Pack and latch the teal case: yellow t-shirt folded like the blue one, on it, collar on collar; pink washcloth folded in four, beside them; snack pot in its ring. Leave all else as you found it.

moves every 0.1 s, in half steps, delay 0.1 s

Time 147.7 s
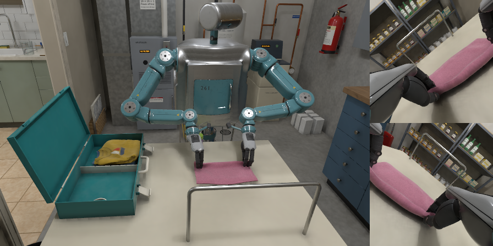C527 R520670473511597480508479403002t515535625i519552625m504552625e440625520 L571670478493597478492521597003t515464624i521446625m504446625e643615529

Rt500487500i502517501m500519501 Lt500514500i500483500m500487499
Rt500484500i501519500m500516501 Lt500516501i500483500m500485500
Rt500491500i500510500m500508500 Lt500509500i500492500m500492500
Rt500497500i500504500 Lt500503500
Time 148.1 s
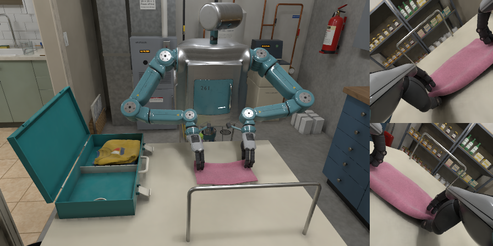C527 R520670473511597480508479403035t515522624i521572625m504571625e440625520 L571670478493597478492521597034t515478624i521428625m504429625e643615529

Lm500499500
Ri500499500
hold
R500500500503500499500 L500500500503500499500
R500500500504500501500 L500500500506500502500
R499500502509500501500 L502500501509500501500
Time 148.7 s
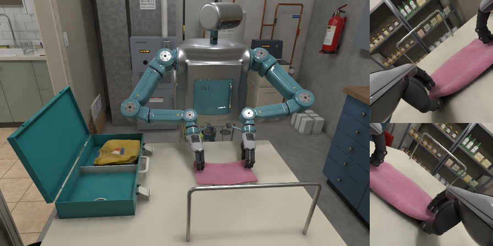C527 R520670473511598481508480402035t515522625i521571625m504572625e440625520 L571670478493598479492520598035t515478624i521428625m504428625e643615528

R501500503512500501500 L501500503510500500500
R502498504512500501500 L499498504512500501500
R499498504513500502500 L499498504513500502500
R499496509513500502500 L500498507514500500500
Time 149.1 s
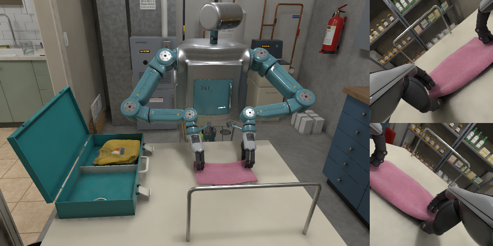C527 R520670474510599488508487401035t515522625i521571625m504572625e441624519 L571670479492599486492513599035t515478624i521428625m504428625e644613528

R498496513514500500500 L499496512514500500500t500499500i500499500
R500494514516500501500 L499494516516500501500t500495499i500502500m500501500
R498490513516500501500 L499490516516500501500t500491498i500505499m500503499e504484491
R499486512512500501500 L498486511512500501500t501490498i500506499
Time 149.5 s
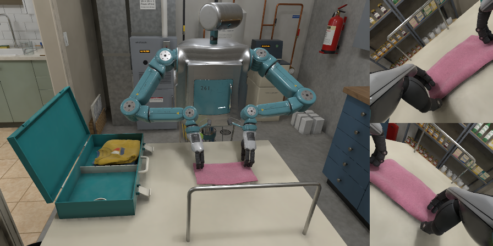C527 R520669477509600500508499400035t515522625i521571625m504572625e441623517 L571669482492600499492500600032t515476624i521429625m504429625e644611526

R498482506504500501500 L499482504504500501500t500504501i500499501m500499501
R499478502 L499478502m500498501
R500474500497500501500 L500472500497500501500
R500470500e499488487 L500470500
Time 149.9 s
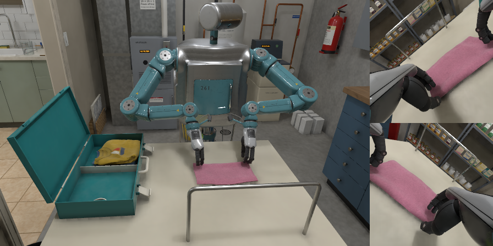C527 R519665479509600503508502400035t515522625i521571625m504572625e441622515 L571665483491600502492497600032t515476624i521430625m504429625e645609525

R501468498497500501500 L502470501497500501500
R501470498 L501470498
R500472500498500499500 L501472498498500499500
R500480500 L500480500
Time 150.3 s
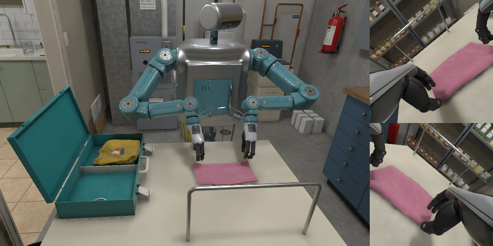C527 R520659478508600502508501400035t515522625i521571625m504572625e441620513 L571659483491600500492499600034t515478624i521429626m504429625e645607524

L500490500498500499500
L500498500
R500500500
hold
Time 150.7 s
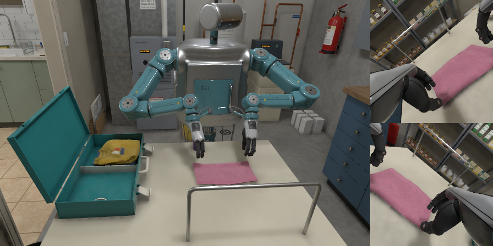C527 R520657478509600501508500400035t515522625i521571625m504572625e441619513 L571656483491600499492500600034t515478624i521429626m504429625e645606524

R502500501499496502500t500499500i500502500m500501501 L501500496500504500500t500502500i500498500m500498500
R506500502499490502500 L501500491500508500500
R509500501499486502500i500501500m500501500 L505500486500514500500m500499500
R511500502499484502500 L505500486498518499500
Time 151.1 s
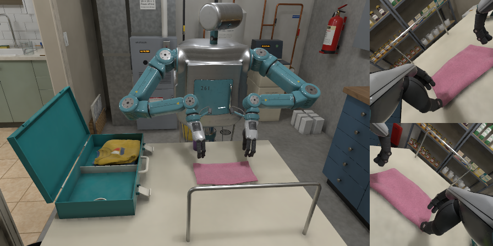C527 R520656479508600501513500401037t515521625i521573625m504573626e441619513 L571656482492600499496500600037t515479624i521427626m504427625e646606524

R512500503501482503500 L504500483498518499500e515480503
R515500503501478503500 L505500482498520499500
R517500504499476502500 L505498482500522500500
R517500504499476502500 L505500482500524500500
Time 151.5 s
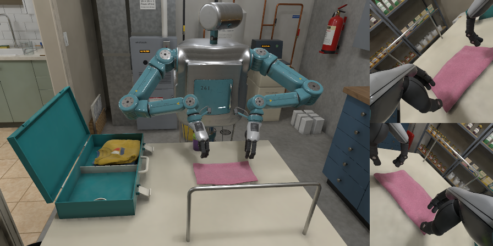C527 R523656479506600502528500404037t515521625i521573625m504573625e441618512 L572656478492600500511501599037t515479624i521427626m504427625e649602525

R519500504501476503500 L506500480497526501500
R523498501501474503500 L506500480498526499500
R527498504501472503500 L506500480498528499500
R527500504501472503500e508488484 L504500481498530499500
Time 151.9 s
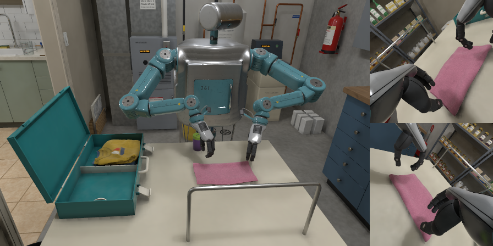C527 R528656480503600502545501411037t515521625i521573625m504573625e442616510 L574656474493600500529502596037t515479624i521427626m504427625e651599526

R527500504499472502500e510486482 L504500481498530499500
R529500503499470502500 L504500481498530499500
R532500503501470503500 L504500481498530499500
R535498502501470503500 L504500481498530499500
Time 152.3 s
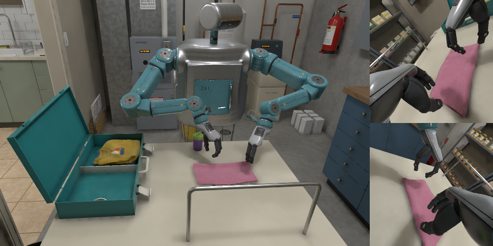C527 R535656481500600503566502425037t515521625i521573625m504573625e445613505 L575656469494600500553503585037t515479624i521427626m504427625e653594525

R534500504499470504500 L502500482498530499500
R535500502499468504500 L501500484498532499500e496474485
R538500502499468502500 L501500484497532501500
R540500501498470503500 L499498484497532501500
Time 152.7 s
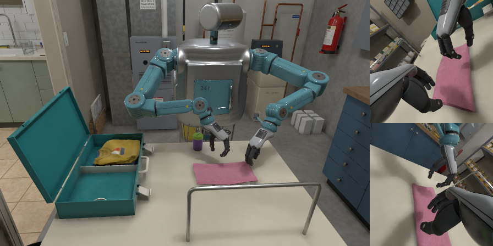C527 R541656481497600502580504440037t515521625i521573625m504573625e449612502 L575656466495600500569503572037t515479624i521427626m504427625e652591523

R545502502498470503500 L497500486498530499500
R549502502496470502500 L499502487497530501500
R550504501496470502500 L499504487499530502500
R553506500498470503500 L499506487498530503500
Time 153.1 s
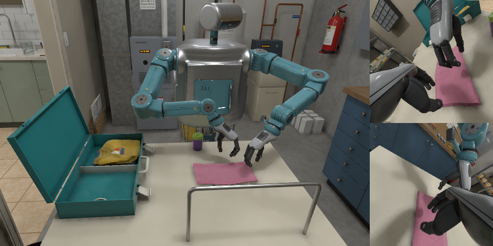C527 R551657482495600499591504459037t515521625i521573625m504573625e458610498 L575657463495600500583505555037t515479624i521427626m504427625e650588520

R550508501498472503500 L498508489496530502500
R549508499496474502500 L498510489496528502500
R543508500496474502500 L497512491497528501500
R540510501496474502500e543486490 L498512492497526501500
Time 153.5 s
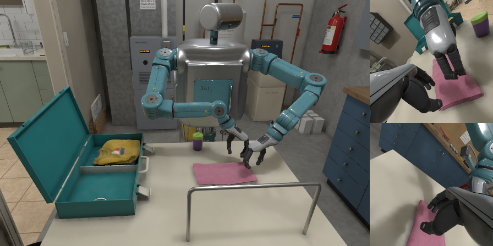C527 R562659482492600495598506479037t515521625i521573625m504573625e468609495 L574658460493600499593507536037t515479624i521427626m504427625e647592518

R536510500498476503500 L499512494497524501500
R532510500498478503500 L501514496497524501500
R524514500499482502500 L499516497499520502500
R520520499498486499500 L498518499499516502500
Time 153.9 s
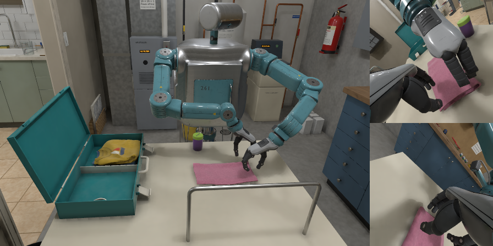C527 R569661481491599492600509497037t515521625i521573625m504573625e479607493 L574662459492600499598509517037t515479624i521427626m504427625e642597516

R514526500498490499500 L500522500497510501500
R510532500500494500500 L500530500498504499500
R507532500500496500500 L501532498
R504524501 L500526500
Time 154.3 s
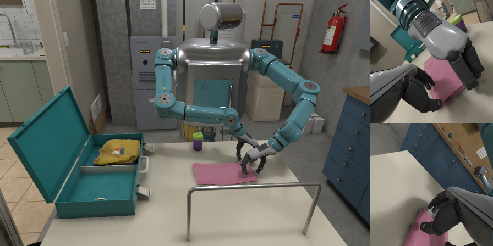C527 R572668481492599491600509503037t515521625i521573625m504573625e482609495 L574667459491600499599509512037t515479624i521427626m504427625e640600516

R500518500 L500520500500500500500
R500518500 L500516500e495502497
R500516500 L500514500
R500512500 L500512500
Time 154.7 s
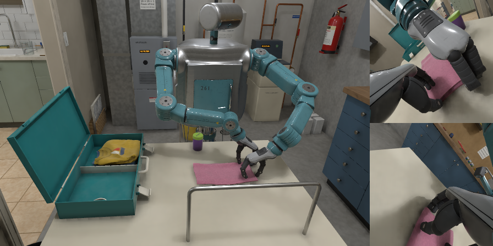C527 R572671481492599491600508503037t515521625i521573625m504573625e483611496 L574671459491600499599509512037t515479624i521427626m504427625e639602515

L500508500
R500504500t501500500
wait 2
R497504501t501504500i500497500m500498500 L498506499t500497500i500503500m500503500
R496504499t501506500i500495500m500495500 L497504501t500495500i500506500m500505500
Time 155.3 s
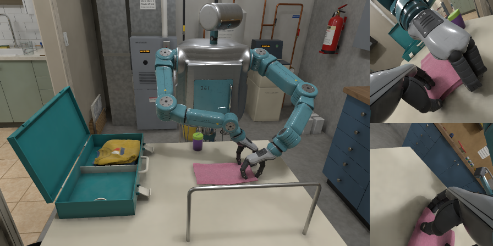C527 R572672481492599491600508503037t514520624i521572625m504573625e483611496 L574672459491600499599509512037t515479624i521427626m504428625e638602515

R493504500 L496504499
R493504500t501505500i500495500m500495500 Lt500496500i500506500m500505500
R494504498t501505500i500495500m500495500 L497506501t500496500i500506500m500505500
R494504498t501505500i500495500m500495500 L497506501i500506500m500505500
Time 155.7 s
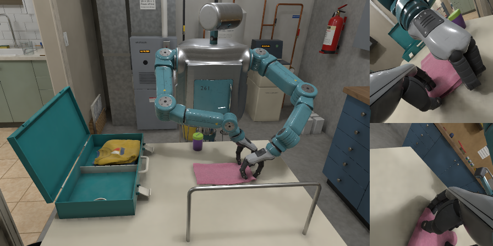C527 R571672481492599491600508503026t514526625i521567625m504567625e482611496 L573672459491600499599509512026t515474624i521433626m504433625e638602515

R494504498t501505500i500495500m500495500 L497506501t500496500i500507499m500505500
R494504498t501505500i500495500m500495500 L497506501t500496500i500507499m500505500
R494504498t501505500i500495500m500495500 L497506501t500496500i500506500m500505500
R494504498t501506500i500494500m500495500 L498506499t500496500i500505500m500505500
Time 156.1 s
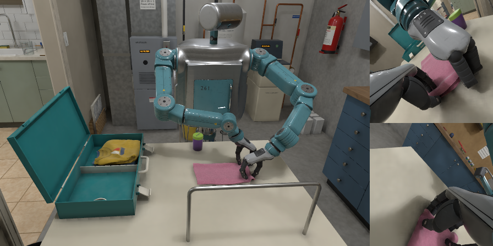C527 R570672481492599491600508503017t514530625i521561626m504562625e481611496 L571672459491600498599509512017t515471624i521439625m504439625e637602515

R496504499t501506500i500494500m500495500 L498506499t500495500i500505500m500505500
R494504498t500506500i500494500m500495500 L497506501t500495500i500507500m500505500
R494506498t501503499i500492499m500494499 L497506501t500494500m500505500
R493506500i500491498m500494499 L497508501i500508499m500506500
